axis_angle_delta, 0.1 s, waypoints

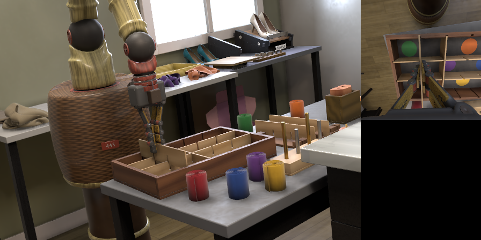R 591 81 90, 1 0 -100, -33 94 0, 3. Camera 2051 -202 498, -95 24 -23, 27 95 -14

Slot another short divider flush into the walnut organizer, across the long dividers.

position: 0.0 0.1 -0.4; rotation: 0.02 0.87 0.50 0.7; gripper: 0.0
